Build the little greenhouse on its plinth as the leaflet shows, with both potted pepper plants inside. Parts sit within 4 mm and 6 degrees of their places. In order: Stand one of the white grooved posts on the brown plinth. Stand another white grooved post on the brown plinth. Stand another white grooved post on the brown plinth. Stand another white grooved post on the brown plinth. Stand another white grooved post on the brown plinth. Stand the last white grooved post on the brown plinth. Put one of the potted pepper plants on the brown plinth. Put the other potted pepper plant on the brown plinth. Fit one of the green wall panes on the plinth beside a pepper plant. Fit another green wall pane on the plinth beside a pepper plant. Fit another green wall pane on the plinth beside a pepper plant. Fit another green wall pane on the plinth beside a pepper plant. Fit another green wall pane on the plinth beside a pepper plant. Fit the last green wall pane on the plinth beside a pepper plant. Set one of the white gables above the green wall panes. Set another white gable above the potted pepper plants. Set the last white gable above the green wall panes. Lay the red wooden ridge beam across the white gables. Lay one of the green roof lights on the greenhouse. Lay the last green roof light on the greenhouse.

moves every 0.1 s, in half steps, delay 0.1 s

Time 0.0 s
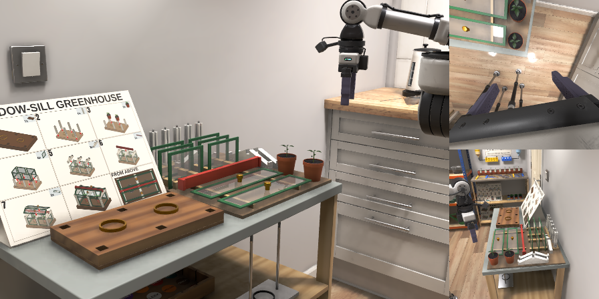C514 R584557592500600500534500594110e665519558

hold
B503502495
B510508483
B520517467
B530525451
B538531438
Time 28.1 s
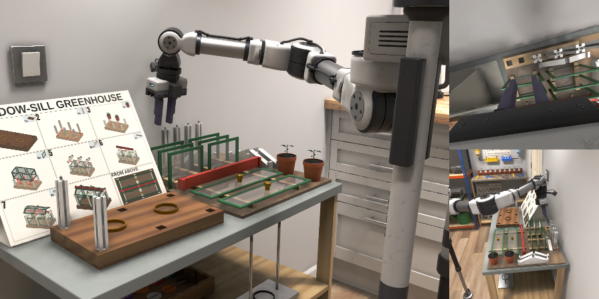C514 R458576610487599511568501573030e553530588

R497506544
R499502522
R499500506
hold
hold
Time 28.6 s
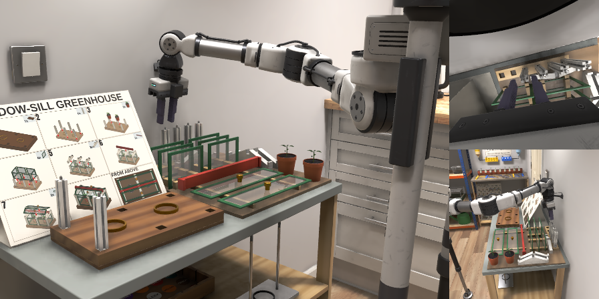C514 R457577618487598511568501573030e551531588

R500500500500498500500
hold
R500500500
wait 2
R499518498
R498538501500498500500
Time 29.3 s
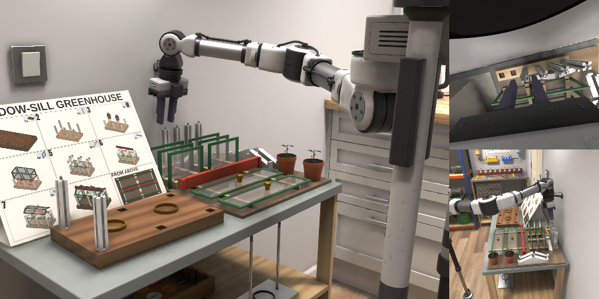C514 R457577618487598511568501574030e552531588

R498554501
R500552500
R500538500e504512502
R501520502
R501506502
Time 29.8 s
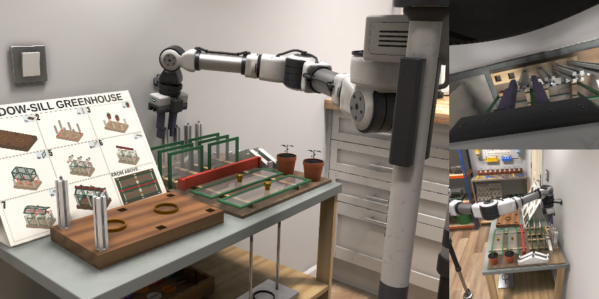C514 R457588618487598511567501574030e552537589

hold
hold
R500500500500500500470
hold
hold
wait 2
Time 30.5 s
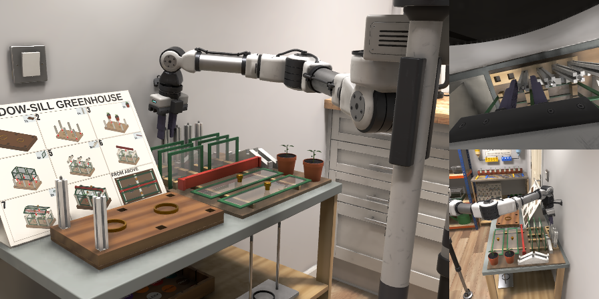C514 R457589618486598511567501574019e552537589

hold
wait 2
R499480498
R499460498
R501436497
R503424493
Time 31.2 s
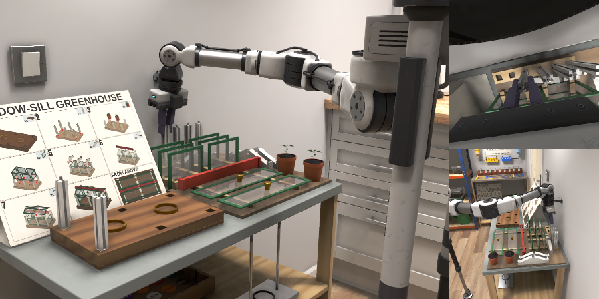C514 R457582618486598511567501574017e552534589

R504406481e502450492
R508398464e506444491
R513404438e515446493
R515424415500502500500e521456496
R515452396e522466498
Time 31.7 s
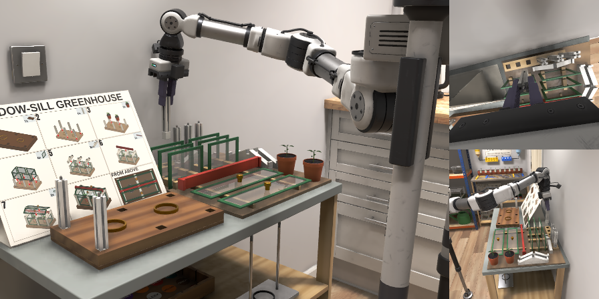C514 R459561609486598511567501574017e553524587

R511472387e515476498
R507492380499502498500e505486497
R502504379e497488495
R496518377
R493524379
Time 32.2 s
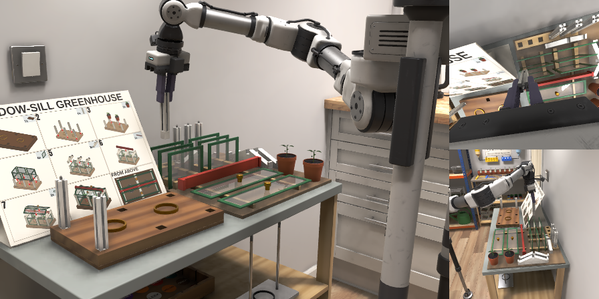C514 R461557580487598512568500573017e556518586

R486528381498502501500
R480530382e454498484
R472534385e443496477
R469534387e434498471
R466536389500502500500e429504467
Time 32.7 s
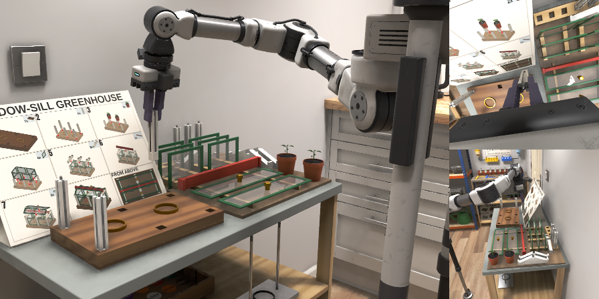C514 R457564551487598512569500572017e547517583

R462538391e423508461
R457542395e420514456
R455546403e424516454
R461548423
R471544443498502501500
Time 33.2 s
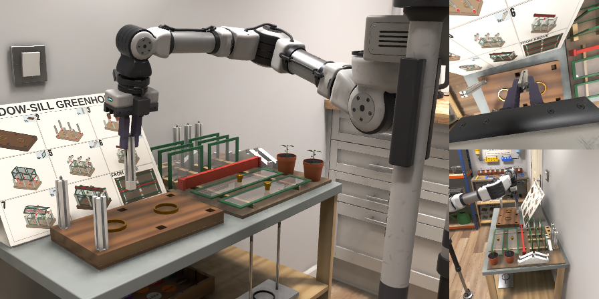C514 R447575525488598512570500572017e528520573

R484532467
R491516486
hold
hold
hold
hold
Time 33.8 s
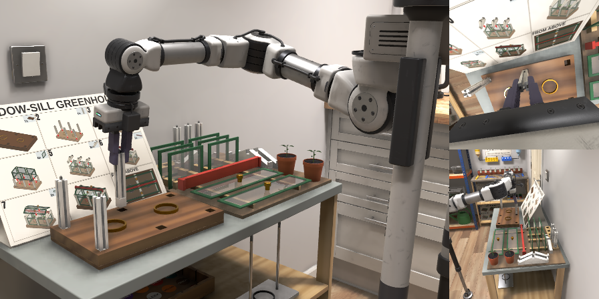C514 R444580519487599512570501571017e521523569

hold
R503506501502498499500
R503510501
R503516501
R500518500
R500522500
R500526500
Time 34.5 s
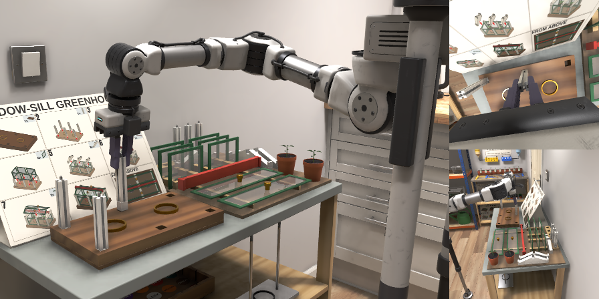C514 R444583520488599512570500572017e521525569

R500526500
R500522500e500502500
Re500500500
hold
R500502500
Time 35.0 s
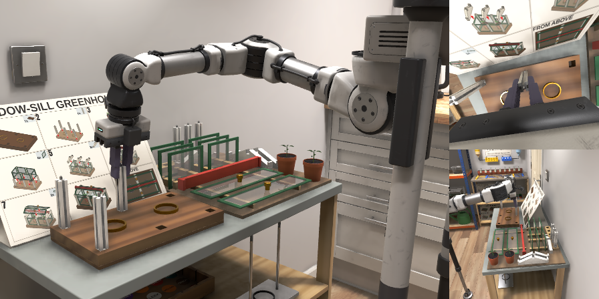C514 R444588519488598512570500572017e521527569

hold
hold
R500502500500500500513
hold
hold
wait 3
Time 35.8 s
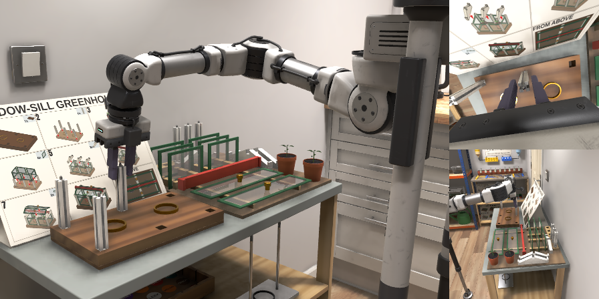C514 R444589520488598512570500572030e521527570

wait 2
R500482500
R501462502
R503438508e512466500
R506426520
R509428549
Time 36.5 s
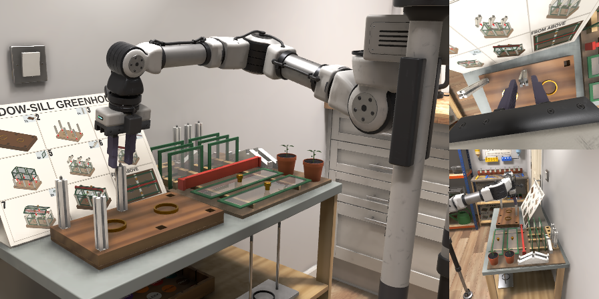C514 R444580520488598512570500572030e522524569

R514444579
R519464601e558488539
R522480609500498500500e563494540
R524492613e562500539
R524500613
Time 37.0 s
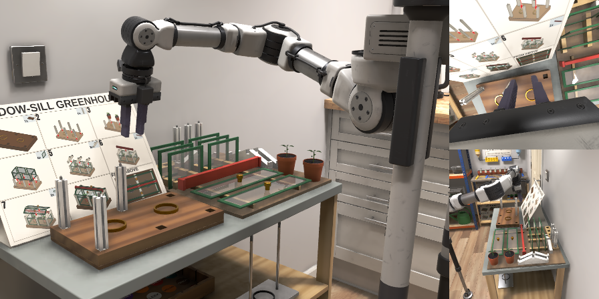C514 R448569542487598512569500572030e533519577

R522504614
R521508612
R521508612e548512524
R523512611500498500500e546508521
R523512611
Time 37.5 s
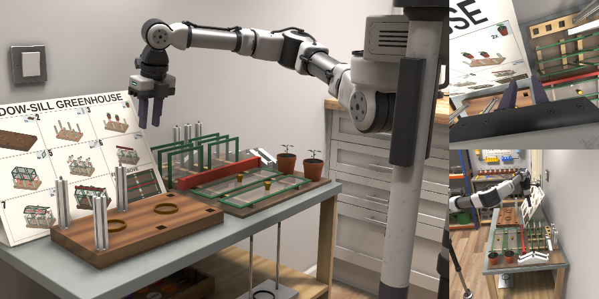C514 R454571573487598512569500573030e550523586

R523514611
R523514611
R523514611e526516512
R523514611e520510509
R521514612502498499500e513510506
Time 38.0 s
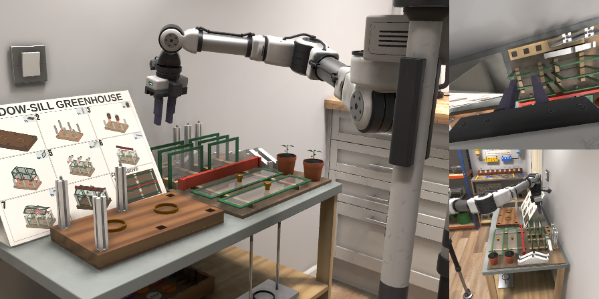C514 R460574601487598511568501573030e557527589

R522514609e508514505
R521514605e502514503
R519510590
R515508569
R508504540
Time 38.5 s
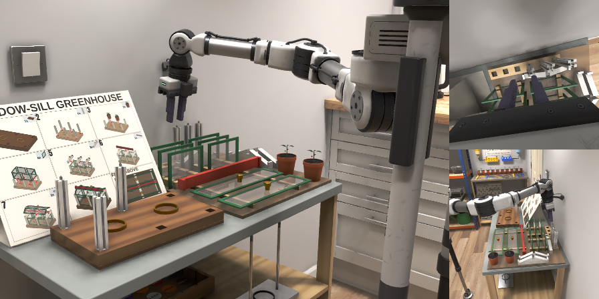C514 R464577623487598512568500574030e558530590

R502502518
R499500506
R498500501500500500500
R500500500
hold
hold
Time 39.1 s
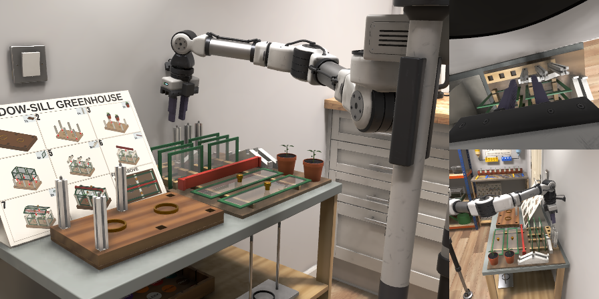C514 R465577627487598512568500574030e557531590

R500518500
R500538500498498501500
R500554500
R500554500e505522504
R499538498
R500520500
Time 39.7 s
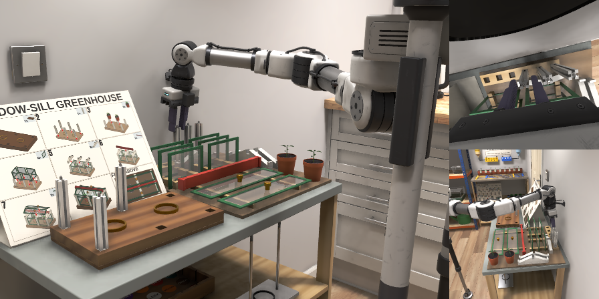C514 R465588627486598511567501574030e558536591

hold
hold
hold
R500500500500500500470
hold
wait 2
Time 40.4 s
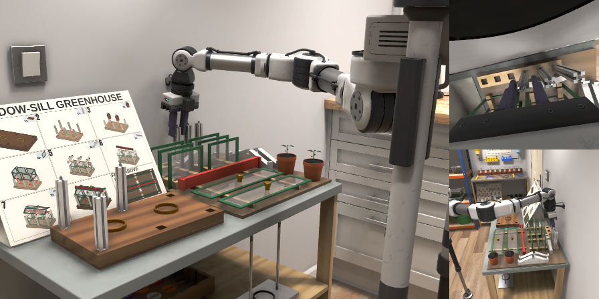C514 R465589627486598511567501574030e558536591

hold
hold
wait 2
R502482499
R502464499
R501444497
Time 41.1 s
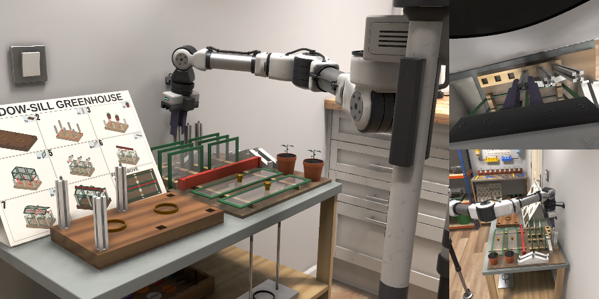C514 R465587627486598511567501574017e558536591

R500434496
R502416485e500454493
R506408468e505446492
R509408443500502500500e519448493
R512424422e523458495
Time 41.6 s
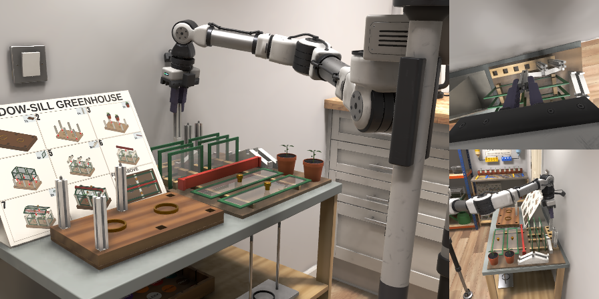C514 R466568622486598511567501574017e558527589

R513446404e528462496
R514464394
R514480387
R513492385499502498500
R512502384e511488498
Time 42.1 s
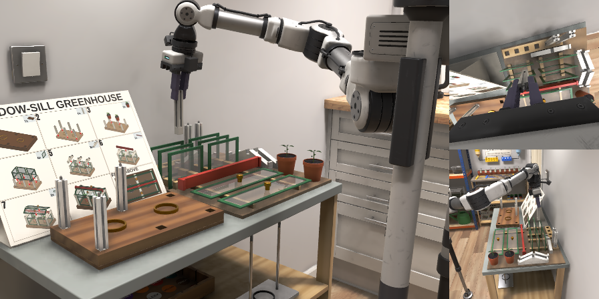C514 R470557595487598512568501573017e566518588

R509510383e502486496
R507514384e497488495
R506518385e488494496
R505522384e480494494
R503524385500502500500e471492492
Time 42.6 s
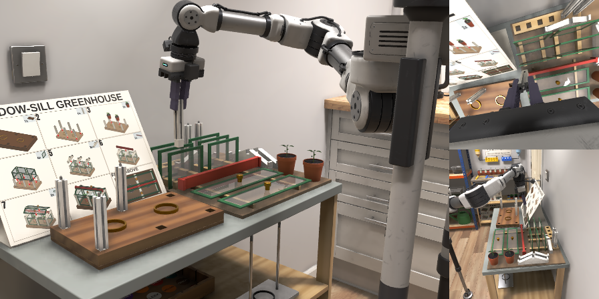C514 R472560569487598512568500573017e565515587

R501526386e465490489
R500526387e456492487
R500526387e450494484
R500526387e441500481
R497528386e427524482
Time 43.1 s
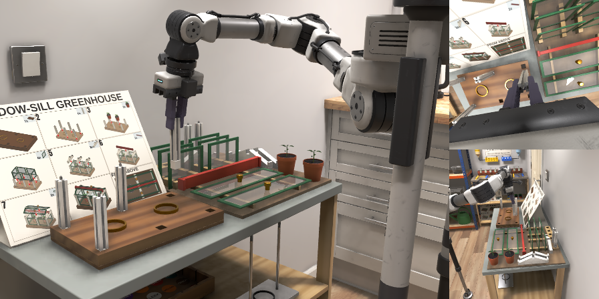C514 R472566540487598512569500572017e555513584

R495528387e420528477
R492530387498502501500e419518468
R492530389e421500457
R492532389e421498450
R491532395e424500446
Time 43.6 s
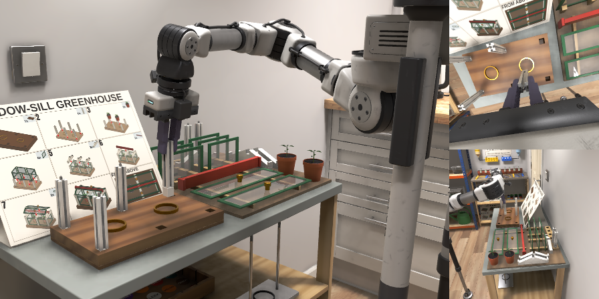C514 R470574512487598512570500571017e536517577

R491530411
R492528434
R495518463
R499510484
R500502496
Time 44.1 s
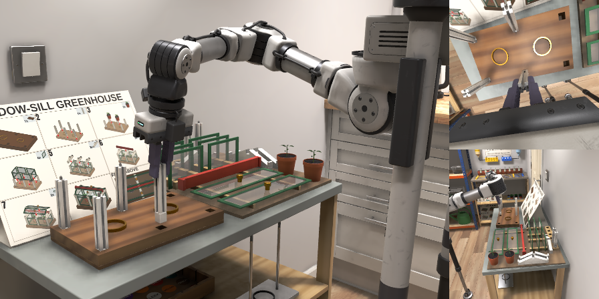C514 R469580495488599512570500572017e521518566

hold
hold
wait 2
R500508500
R500516500501500497500
R500520500
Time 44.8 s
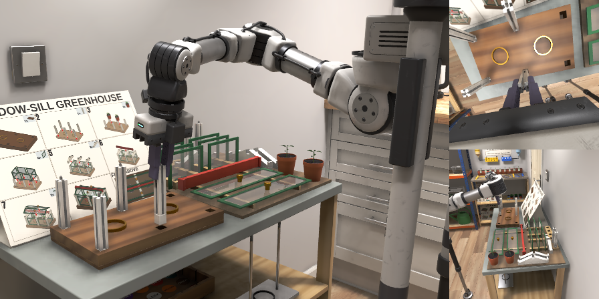C514 R469582495488599512570500572017e520519566

R500520500
R500524500
R500526500
R500524500
R500520500e498504501
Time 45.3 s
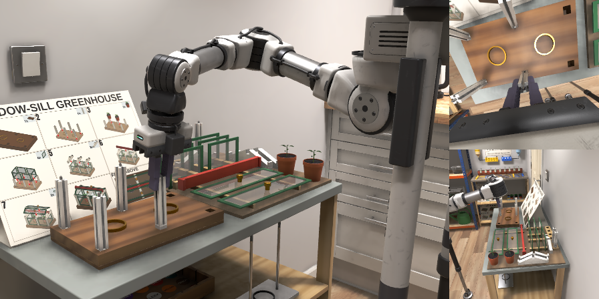C514 R469588495489599512570499572017e519522566

R500512500e500498500
hold
hold
hold
R500504500500500500513
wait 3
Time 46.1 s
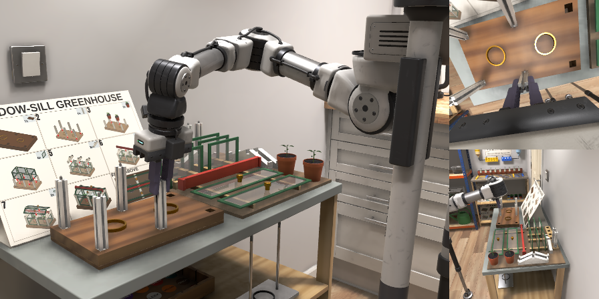C514 R469589495488599512570499572017e519521566

hold
R500502500
hold
hold
R500480500
R498460501
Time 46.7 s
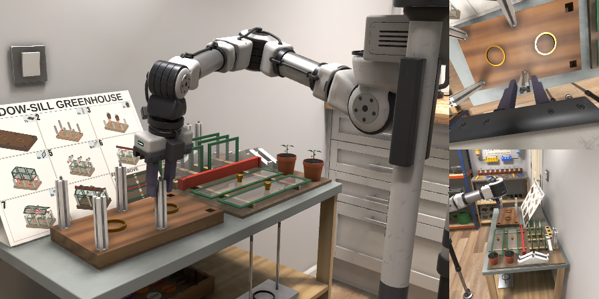C514 R469589495489599512570499572030e519522566

R493444507
R485442521
R470452550e526486519
R463466580e538492530
R466480604e549500540
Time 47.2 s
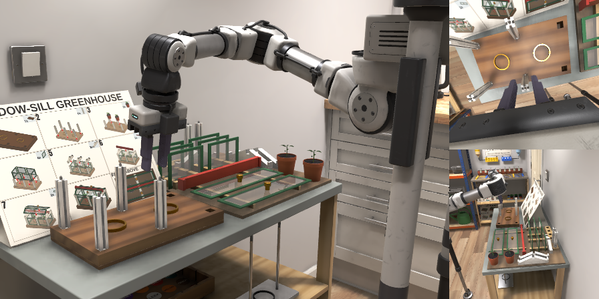C514 R465577501488599512570500572030e522518568

R475488615e557506545
R484492621500498500500e563510548
R492496623e564512545
R498498621e564514542
R503500621e564514538
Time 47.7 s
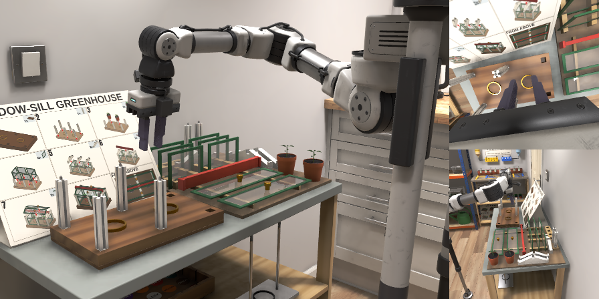C514 R460574531488599511569500572030e536519578

R506502622e561514533
R507502623e559516529
R510504621e555514524
R512504620e553512521
R515504621e549512518
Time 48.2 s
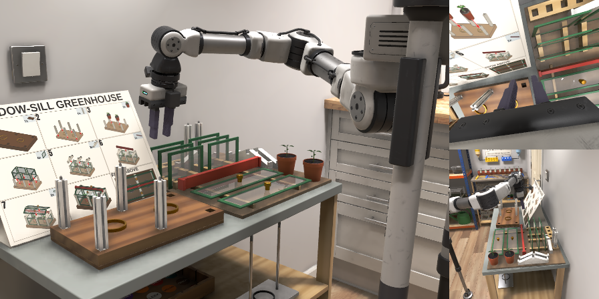C514 R462575561488599511569500572030e551523586

R515504621501498502500e543514516
R515506621e539514513
R516506620e532514510
R517504621e524514508
R519504620e519516507
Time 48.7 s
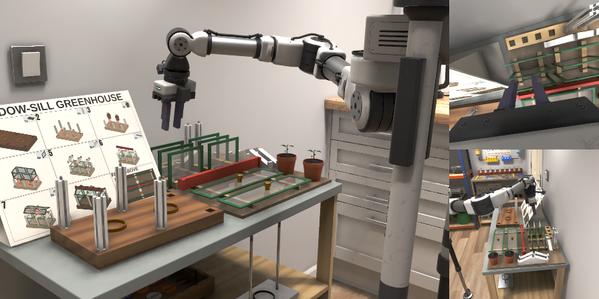C514 R466576594487599511568501573030e563527590

R519504620e515512505
R521504619e505512504
R521504619e501510502
R520504615e491510501
R517504598e487506499
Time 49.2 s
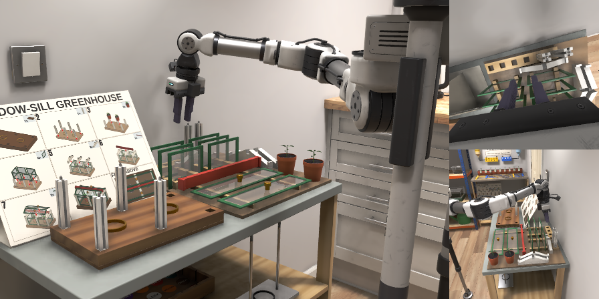C514 R470577621487599511568501573030e565530591

R515504576500498500500
R508502547
R505500523
hold
hold
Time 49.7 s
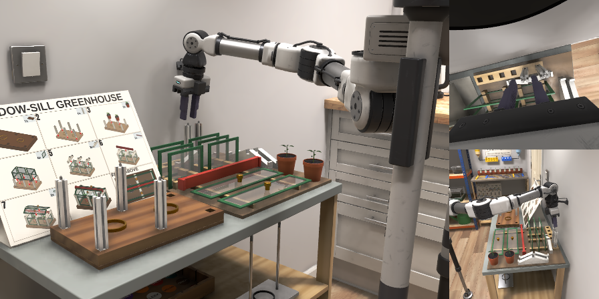C514 R473577635487599511568501574030e562531591

R498500501
hold
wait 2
R499518498
R499538498
R500554500502500499500
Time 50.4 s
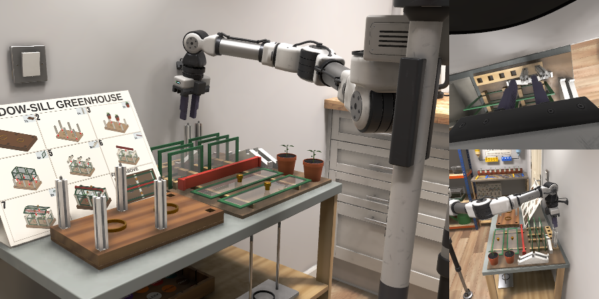C514 R473578635487598511568501574030e562532591

R499554503
R500538500
R500520500e503504501
R500506500
hold
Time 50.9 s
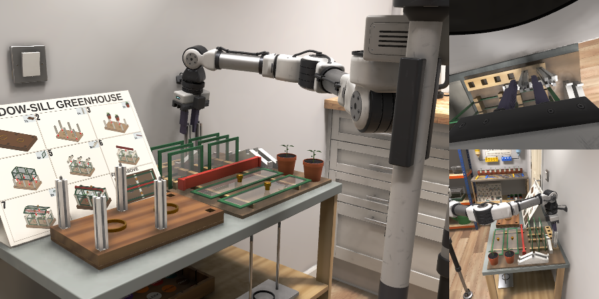C514 R473589635487598512568500574030e562537592

hold
R500500500500500500470
hold
hold
hold
hold
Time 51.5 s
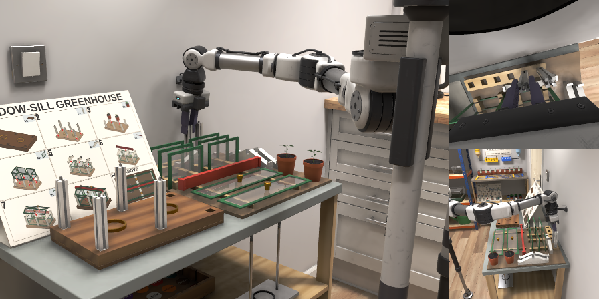C514 R473589635487598512568500574018e563537592

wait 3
R500482500
R500464500
R499444498
R498434494
R493420478e499458491
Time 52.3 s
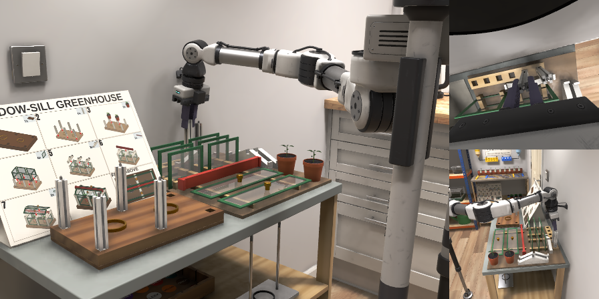C514 R473583635487598512568500574017e562534591

R491414459e501452490
R483418432e501452490
R482432415e504460491
R479452400498502501500e503468493
R482466393e501474494
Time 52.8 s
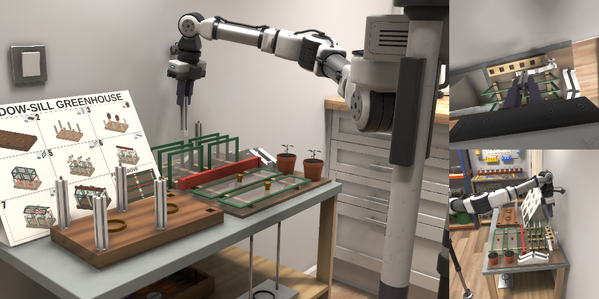C514 R470564623487598512568500574017e562524589

R484478387e501480494
R485484386e498482494
R490492386e494486494
R491496385499502498500e491486494
R496502384e489486493
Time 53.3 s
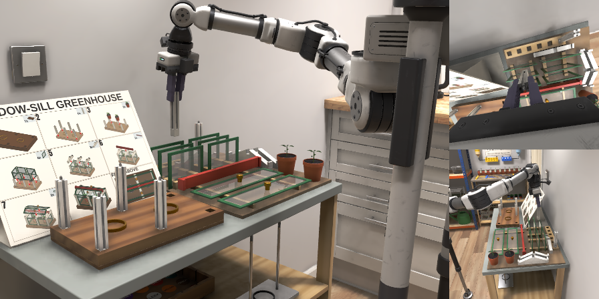C514 R466558592487598512569500573017e562518588

R497506383
R503514385
R504520386498502501500
R506530390e480496494
R509540395e477498493
